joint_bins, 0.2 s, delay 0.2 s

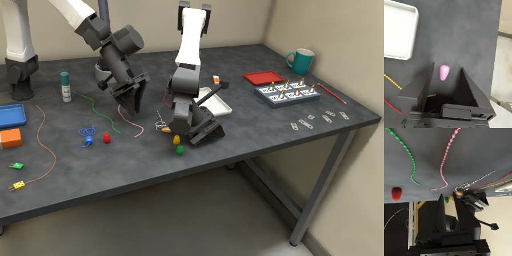R joints 52 3 127 11 103 16, 316 -17 46, 56 35 -75, -52 86 1, 22. L joints 30 47 76 74 120 -56, 439 213 15, 4 56 -83, 100 -2 4, 58. Camera 1101 -306 582, -69 44 -57, 46 88 12

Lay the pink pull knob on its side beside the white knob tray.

128 128 128 128 128 128 75 127 126 129 129 121 127 197
